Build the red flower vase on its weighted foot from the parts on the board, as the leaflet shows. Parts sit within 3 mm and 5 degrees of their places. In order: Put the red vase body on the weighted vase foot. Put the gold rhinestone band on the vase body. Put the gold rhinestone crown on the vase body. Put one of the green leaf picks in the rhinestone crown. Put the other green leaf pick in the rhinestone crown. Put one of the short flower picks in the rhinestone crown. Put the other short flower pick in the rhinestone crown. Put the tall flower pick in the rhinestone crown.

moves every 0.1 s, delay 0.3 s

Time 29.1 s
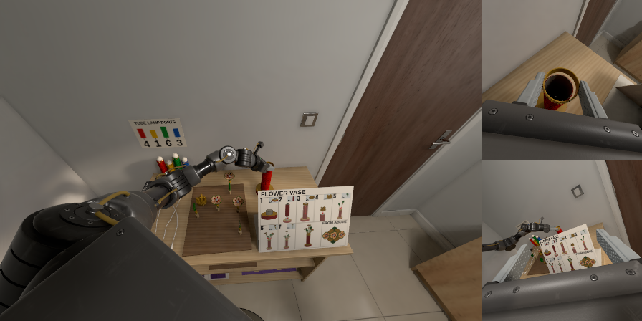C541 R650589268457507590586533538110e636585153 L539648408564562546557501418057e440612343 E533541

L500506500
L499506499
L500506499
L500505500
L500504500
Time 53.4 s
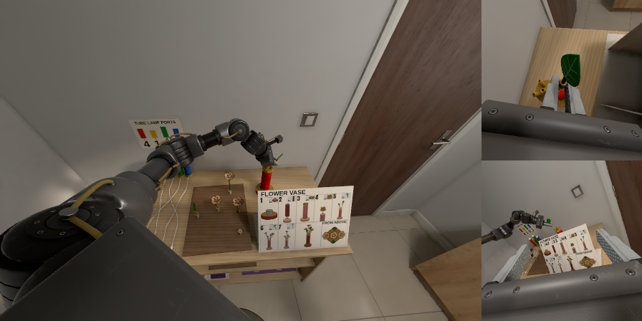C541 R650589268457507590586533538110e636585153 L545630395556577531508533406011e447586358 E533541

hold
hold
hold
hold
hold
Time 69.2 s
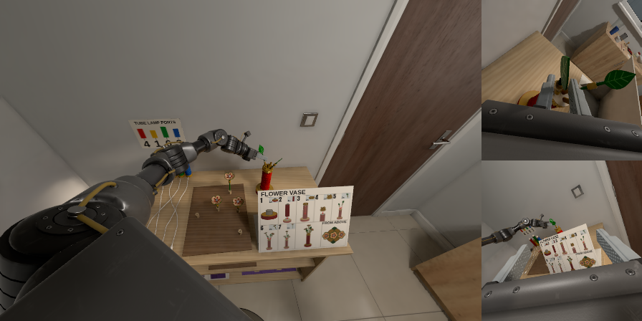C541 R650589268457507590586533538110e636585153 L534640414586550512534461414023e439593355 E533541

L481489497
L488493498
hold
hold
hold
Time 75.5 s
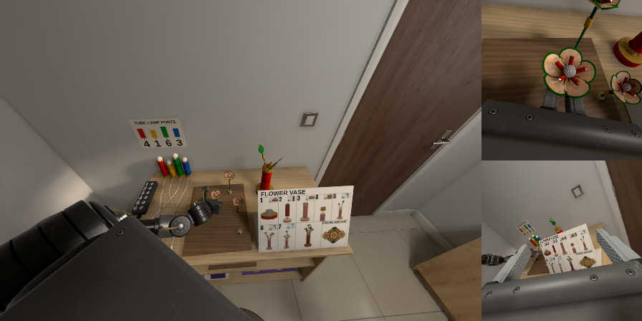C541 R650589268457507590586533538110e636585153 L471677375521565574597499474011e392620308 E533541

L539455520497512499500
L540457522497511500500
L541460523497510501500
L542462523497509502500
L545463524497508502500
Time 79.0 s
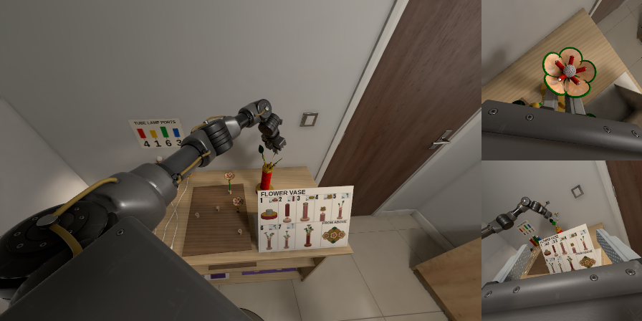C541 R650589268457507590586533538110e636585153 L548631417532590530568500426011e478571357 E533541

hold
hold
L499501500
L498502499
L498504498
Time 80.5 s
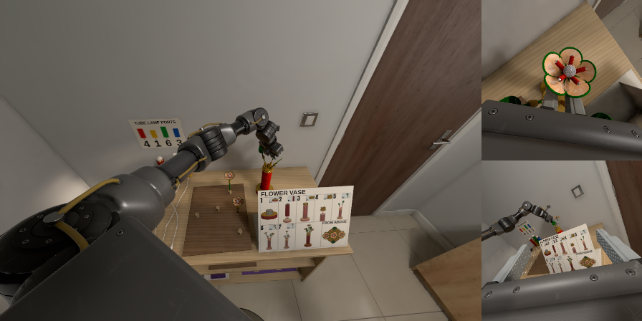C541 R650589268457507590586533538110e636585153 L546639415532590530568500427011e475576357 E533541

hold
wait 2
L499500500500500500512
hold
hold
L500500500
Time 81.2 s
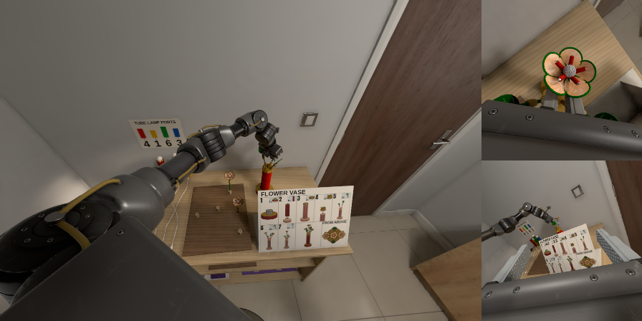C541 R650589268457507590586533538110e636585153 L545641414532590530568500426011e474578357 E533541

L499498499
L498493498
L495487496
L493481494
L491478492500500500515
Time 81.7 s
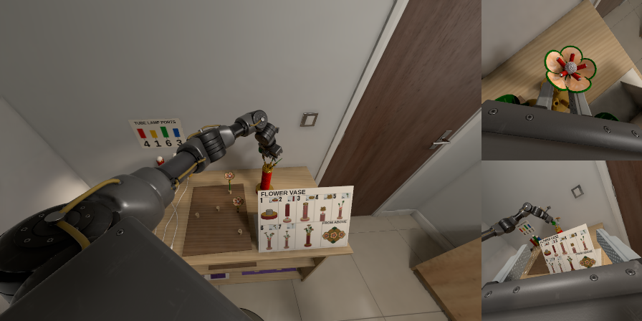C541 R650589268457507590586533538110e636585153 L545641414532590530568500426023e473578357 E533541

L491477492
L492480494
L495485495
L497491497
hold
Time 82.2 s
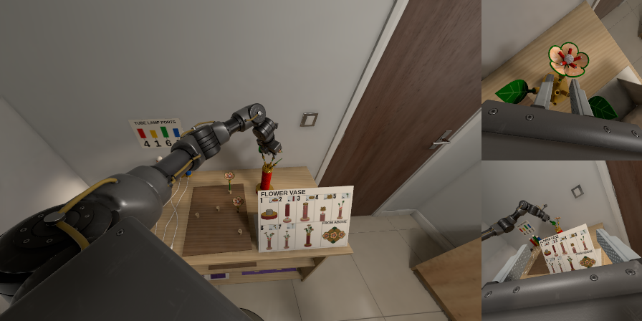C541 R650589268457507590586533538110e636585153 L542633411532590530568500427034e468576359 E533541

hold
L500500500
hold
L499499499
L495496496
L489494490501500499500e480500503
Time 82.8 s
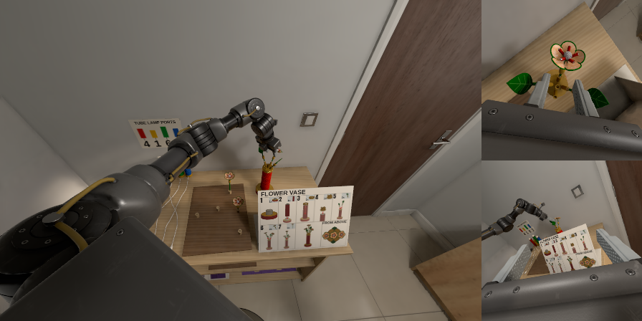C541 R650589268457507590586533538110e636585153 L540628410532590530568500427038e466574359 E533541

L478497481503501495500e454510503
L467504472505501491500e432523499
L459514466506501489500e422532492
L457521463506501490500e425533485
L458527463505501492500
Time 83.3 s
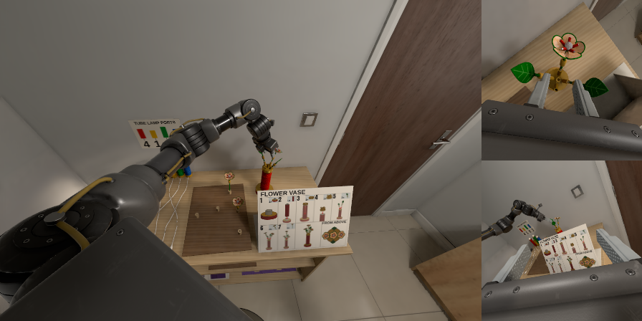C541 R650590268457507590586534538110e635585153 L535627405535588532567500426038e459575360 E533541

L460530463504501494500
L462533464503501495500
L462534464503501496500
L461536465503501496500
L461537465503501496500
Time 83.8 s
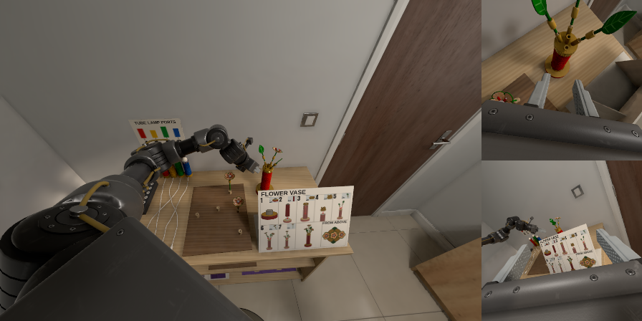C541 R650589268457507590586533538110e636585153 L518636390546580539567498425038e426589354 E533541

L462539466503501496500
L464540467503501497500
L466542469503500497500
L468544470504500497500
L472547474505500496500
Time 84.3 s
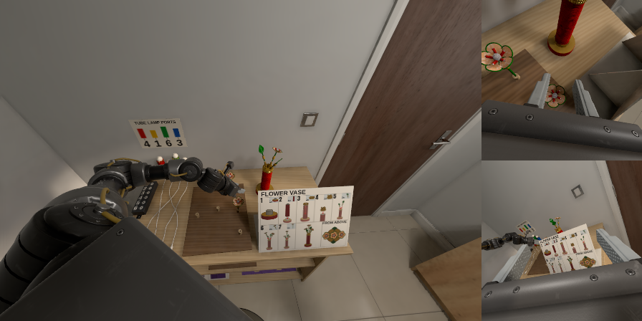C541 R650589268457507590586533538110e636585153 L500653374552575542565497424038e400596339 E533541

L477548480506499495500
L489544492507499494500
L502537503506499495500
L511525509504499497500
L511515509
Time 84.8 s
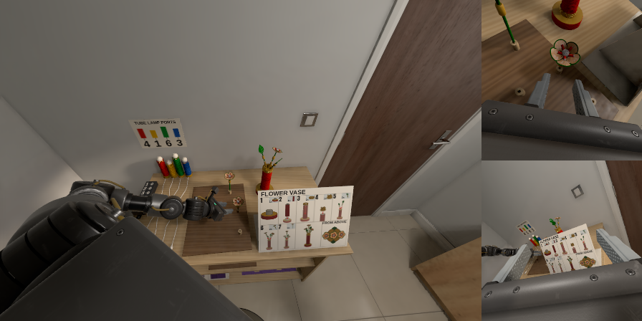C541 R650589268457507590586533538110e636585153 L485677360556568547565499424038e387602323 E533541

L507506506
hold
hold
L500499500
hold
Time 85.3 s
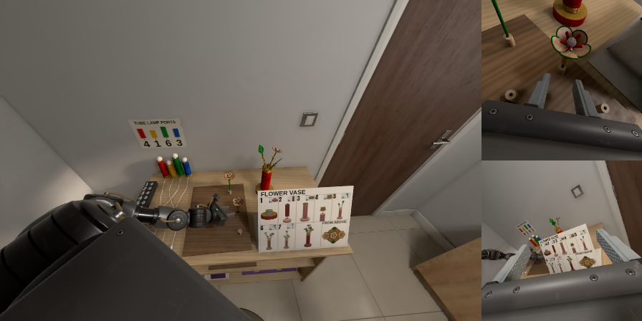C541 R650589268457507590586533538110e636585153 L488686363558564551566500425038e391612318 E533541

hold
L504502503
L508504507
L514506512
L518507516500500500485
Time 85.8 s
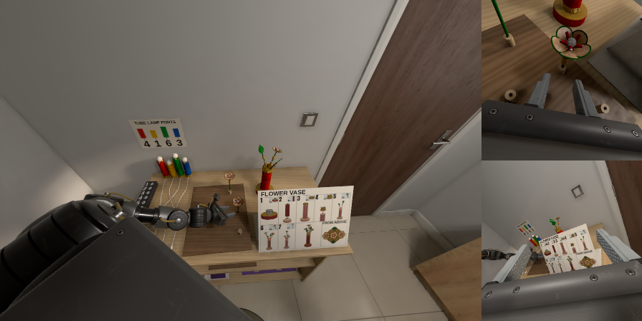C541 R650589268457507590586533538110e636585153 L488686363558564551566500425038e391612318 E533541

L519507517
L517506516
L514504512
L509503508
L505501504
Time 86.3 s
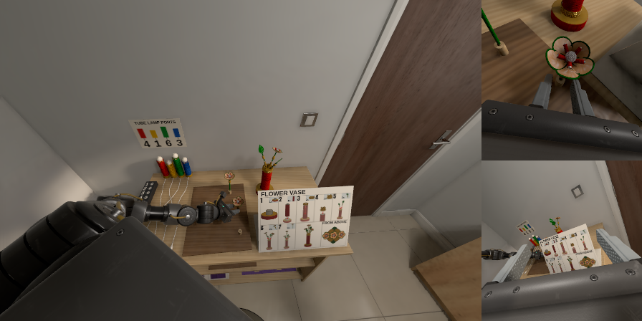C541 R650589268457507590586533538110e636585153 L495689368558564551566500425030e398616320 E533541

hold
hold
L500500500500500500476
hold
hold
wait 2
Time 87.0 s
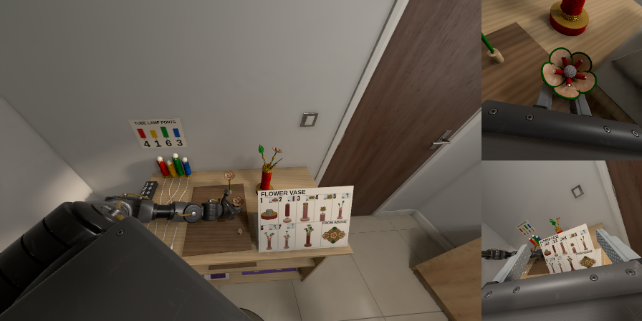C541 R650589268457507590586533538110e636585153 L499690372558564551566500425023e402618321 E533541

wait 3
L500496500
L500491500
L500488500
L499487500
L500487500
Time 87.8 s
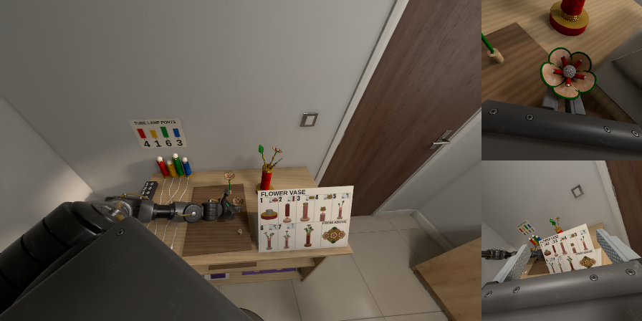C541 R650589268457507590586533538110e636585153 L499690372558564551566500425011e402618322 E533541

L500484500
L502475501501500499500
L504464504502500498500
L510452509503500496500
L514445513505500494500
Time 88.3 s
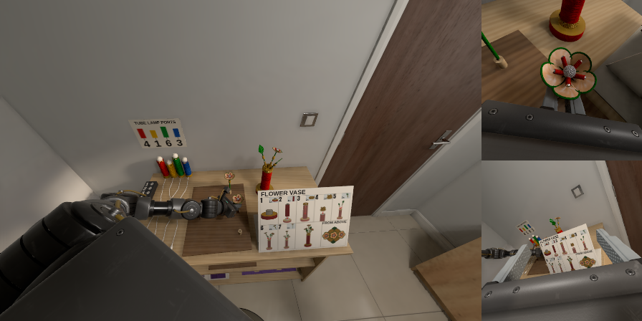C541 R650589268457507590586533538110e636585153 L499684372558564551566500425011e400615323 E533541

L518442515505501493500
L521442517506501492500
L524443519506500492500
L527446518506500492500
L532449517507500492500
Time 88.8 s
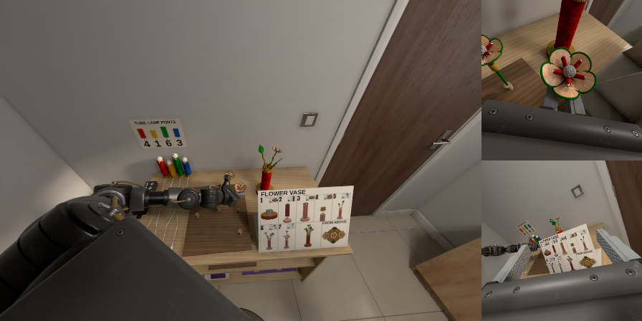C541 R650589268457507590586533538110e636585153 L503662376562557554566500425011e397608327 E533541

L537452516508500492500e525504515
L543456513508499492500
L545462510507498492500
L543470506507498493500
L538478503506498494500
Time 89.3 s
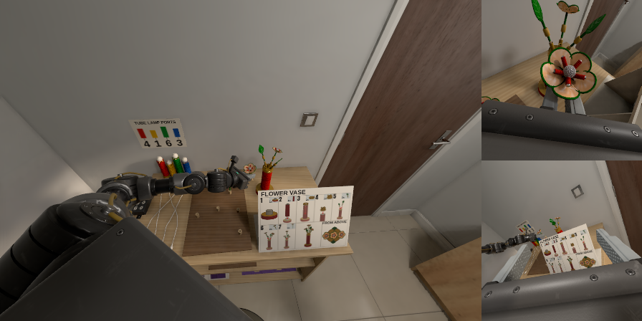C541 R650589268457507590586533538110e636585153 L517637384569542559566499424011e404607334 E533541

L527486501505499496500
L517492500
L508496500
L503498500501500499500
L500500500
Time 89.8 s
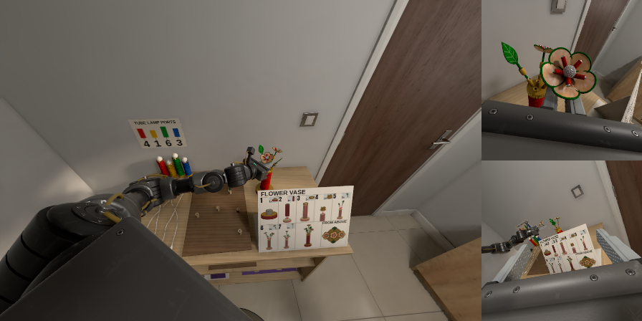C541 R650589268457507590586533538110e636585153 L534624387571530564567500426011e420614337 E533541

hold
hold
L496500504
L490500509
L482500519
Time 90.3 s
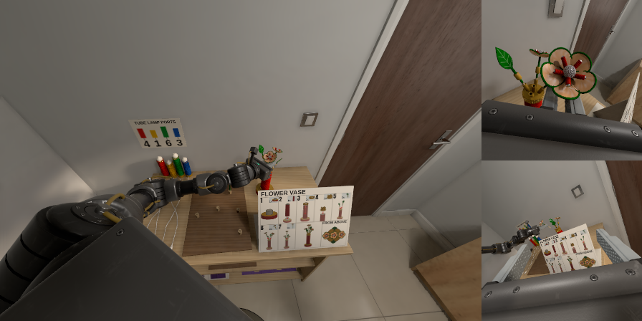C541 R650589268457507590586533538110e636585153 L538623387571527565567500426011e423615337 E533541

L476501525
L479507526
L486514523
L497521517
L504523511
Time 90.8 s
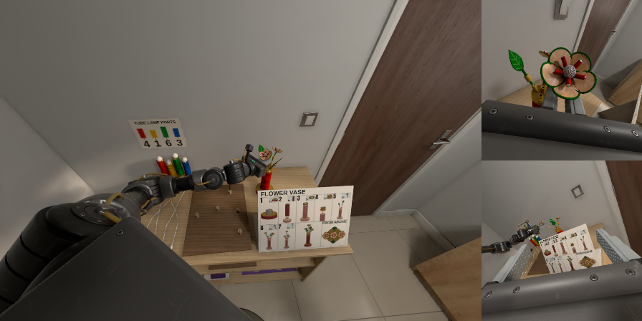C541 R650589268457507590586533538110e636585153 L532623393571527565567500426011e418612338 E533541

L506520506
L505514504
L502507502
hold
hold
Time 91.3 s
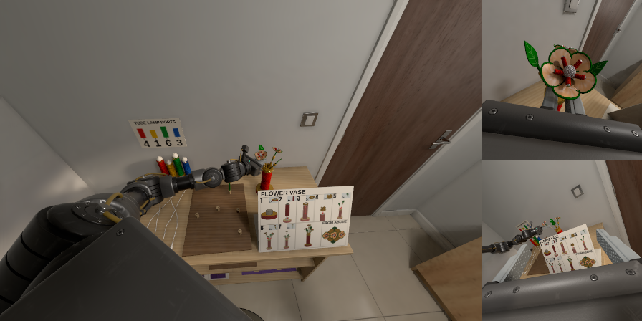C541 R650589268457507590586533538110e636585153 L530632401571527565567500426011e418613337 E533541

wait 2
L500500500
L501502501
L501504501
L502505502
L502506502
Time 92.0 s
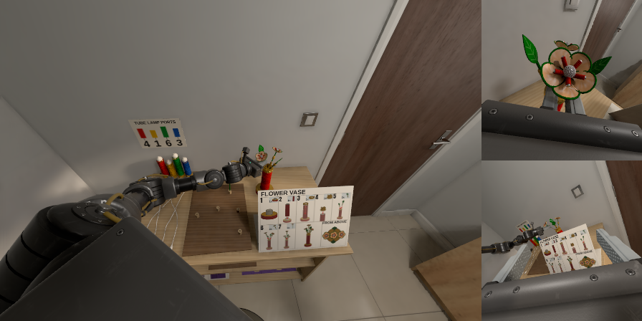C541 R650589268457507590586533538110e636585153 L531633401571527565567500426011e420614337 E533541

L502506501
L502506501
L501506501
L501506502
L501505502
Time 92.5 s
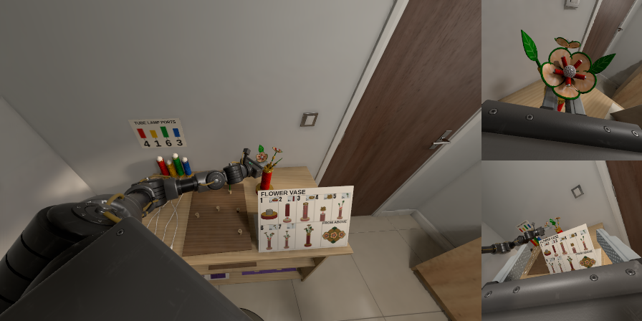C541 R650589268457507590586533538110e636585153 L532636402571527565567500426011e421615337 E533541

L502505502
L502505501
hold
hold
L500500500
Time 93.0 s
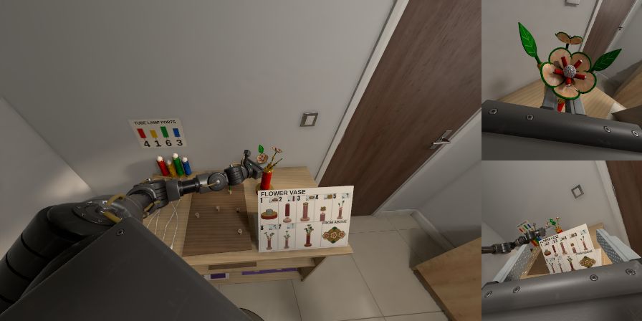C541 R650589268457507590586533538110e636585153 L532638403571527565567500426011e422616336 E533541

hold
hold
L500500500499500500512
hold
hold
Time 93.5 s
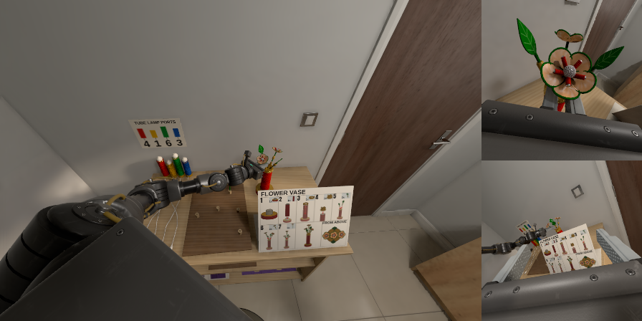C541 R650589268457507590586533538110e636585153 L533639403571527565567500426011e423616336 E533541

hold
L498499498
L494498495
L489496491
L485494487
L482493484501500500515
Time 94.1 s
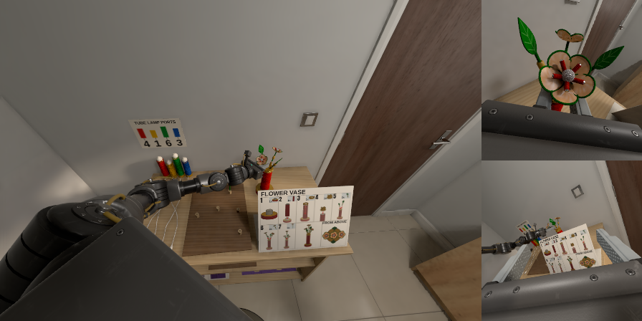C541 R650589268457507590586533538110e636585153 L533639403571527565567500426023e423616336 E533541

L482493483
L484494486
L489495490
L494498494
hold
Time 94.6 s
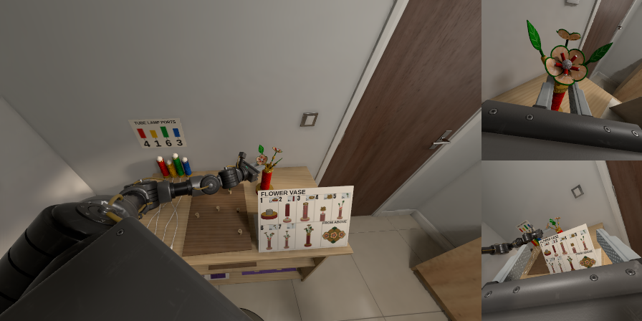C541 R650589268457507590586533538110e636585153 L526637397571527565568501426030e415614334 E533541

hold
hold
L493500496
L485500492
L470503486499500501500
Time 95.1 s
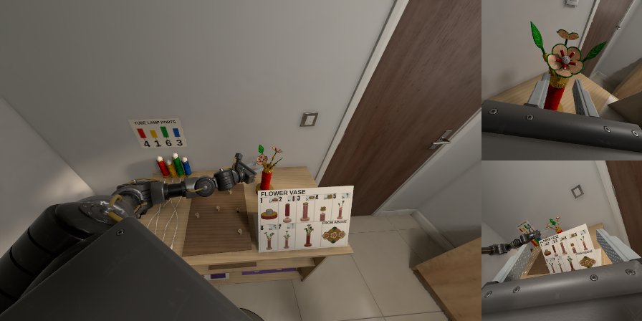C541 R650589268457507590586533538110e636585153 L523636394571527565567501426038e411613333 E533541

L459506482497500503500
L448514483495500506500
L445520488493500508500
L443528493492500509500
L445532496491500509500
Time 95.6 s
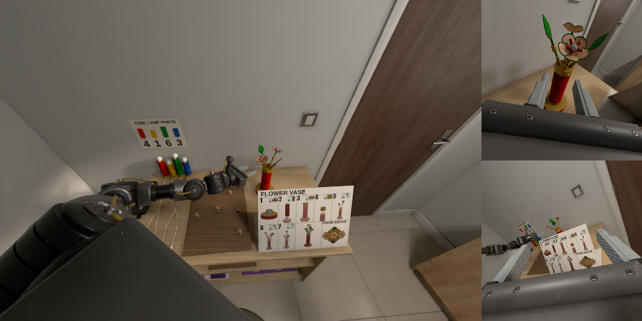C541 R650589268457507590586533538110e636585153 L511637388570530565568501426038e402610330 E533541

L447536499491501509500
L449538502491501510500
L454541507490501510500
L461543512490501511500
L477540517491501509500
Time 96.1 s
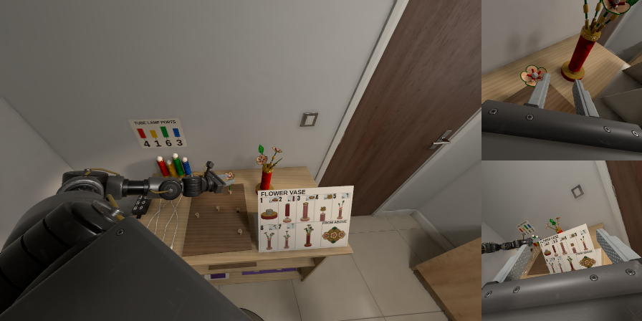C541 R650589268457507590586533538110e636585153 L485651386565548559567500426038e385594327 E533541

L494535518493501508500
L506524515
L508514511
L505506505
hold
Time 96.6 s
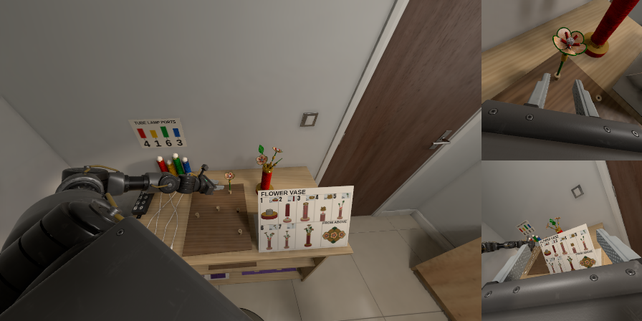C541 R650589268457507590586533538110e636585153 L474669392558564550566500425038e385593328 E533541

hold
hold
hold
L504502503
L508503507
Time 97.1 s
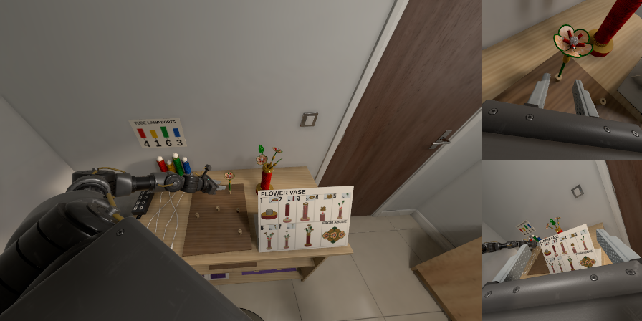C541 R650589268457507590586533538110e636585153 L475672394557565550566500425038e389596329 E533541

L514506512
L518508515500500500485
L520508516
L517506515
L513504512
L509502508
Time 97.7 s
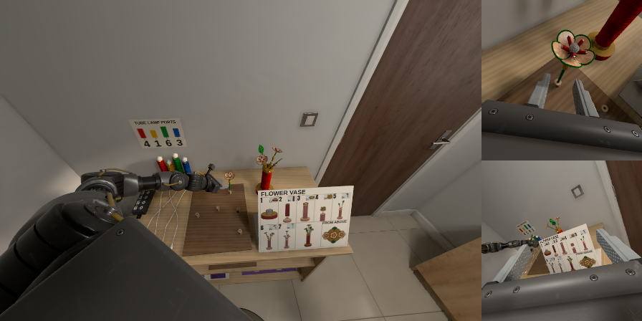C541 R650589268457507590586533538110e636585153 L480674398557565550566500425038e394600331 E533541

hold
hold
hold
L500500500500500500476
hold
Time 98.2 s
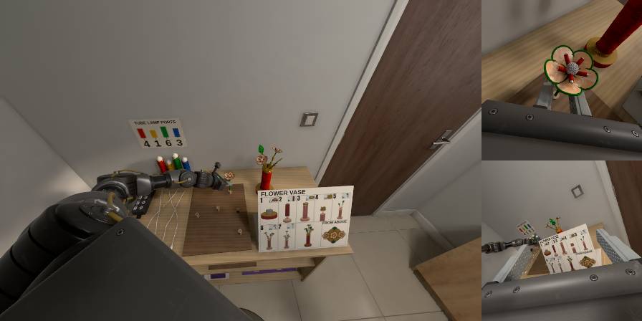C541 R650589268457507590586533538110e636585153 L486676403557565550566500425023e400604334 E533541

hold
hold
hold
hold
L500496500
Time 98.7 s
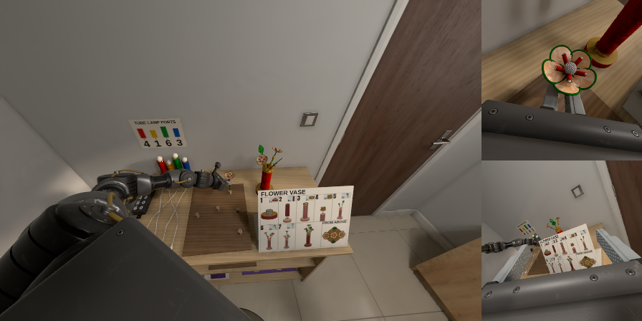C541 R650589268457507590586533538110e636585153 L486676403557565550566500425011e400604334 E533541

L500492500
L500488500
L500487500
L500486500
L500484500
L503475498
L508465496
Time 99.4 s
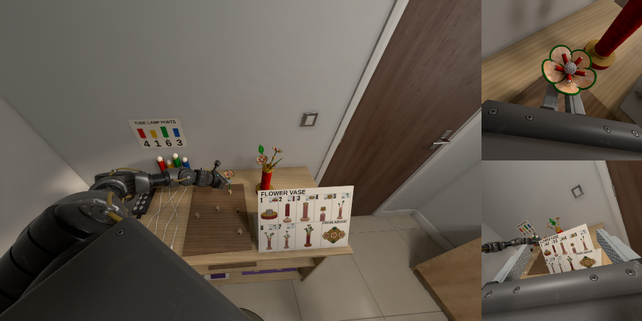C541 R650589268457507590586533538110e636585153 L486672403557565550566500425011e399602334 E533541

L517455491
L524452486
L530451481
L533453478
L535455476499501499500
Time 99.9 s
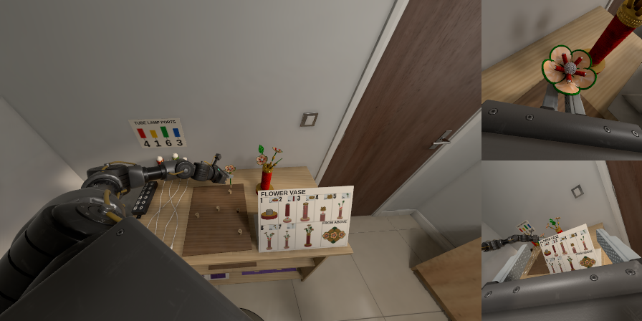C541 R650589268457507590586533538110e636585153 L488659402557565550566500425011e396596336 E533541

L537458476
L539459477
L541459479
L543459482
L544460485
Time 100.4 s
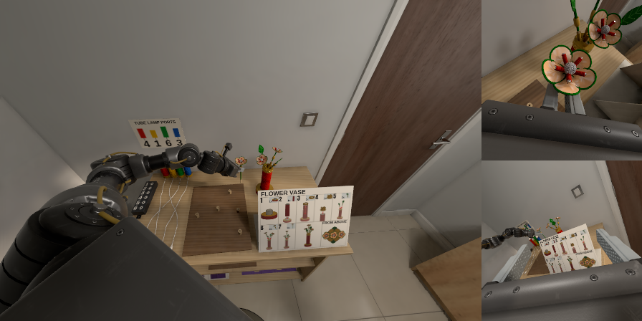C541 R650589268457507590586533538110e636585153 L504637392558565549565499424011e401592342 E533541

L544460490
L545459495501500500500
L544459502e553468523
L542461508e546460520
L535465513e536459515
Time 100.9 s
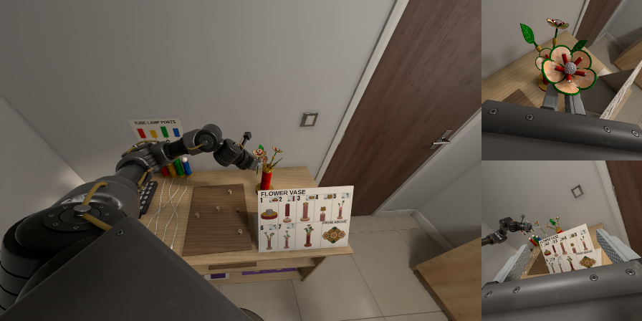C541 R650589268457507590586533538110e636585153 L523618383558564549565499424011e422588353 E533541

L528471513e527468510
L519480511501500499500e517480505
L511486508e511490502
L505493504
hold
